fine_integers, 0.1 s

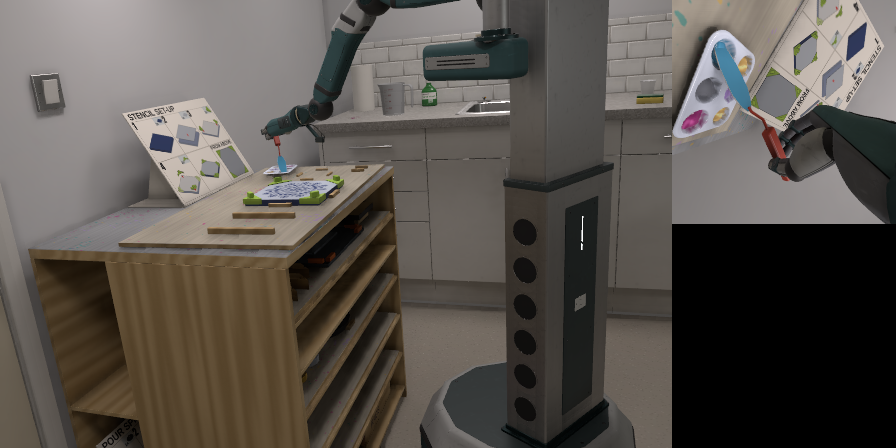R 806 199 984, 89 -35 -30, 35 94 -6, 13, tips 16 33 124, 23 61 125, 6 60 125. Base. Camera -869 1216 1227, 77 -57 -28, -61 -79 -9
80644,19915,98365,2966,18643,-2965,1260,1552,3290,12421,2314,6118,12480,624,5981,12544,0,0,0

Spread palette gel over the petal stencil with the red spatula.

80754,20427,98350,2917,18653,-2937,0,1645,5154,11765,2203,5318,12209,562,4895,12049,-9,1,2
